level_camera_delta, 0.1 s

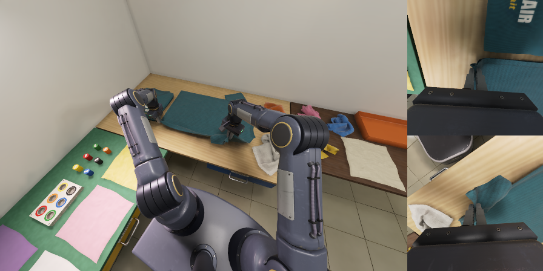R 150 645 452, 0 100 0, -73 0 69, 5. L -314 735 652, 0 100 0, 32 0 95, 5. Base. Head 29 54. Camera 1551, 0 81 58, 100 0 0

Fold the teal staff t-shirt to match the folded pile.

R507500486500501500502 L508500489500501500502 B509507504
